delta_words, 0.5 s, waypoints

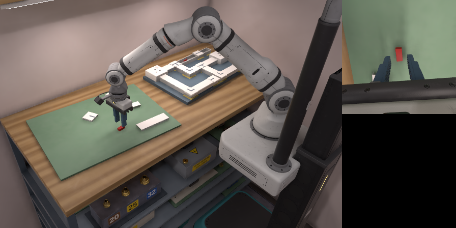R -180 812 995, 0 100 0, -74 0 67, 32. Base. Camera 1744, 2 61 79, 100 -4 0

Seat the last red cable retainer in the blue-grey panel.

R down 25 close 7 B500500500
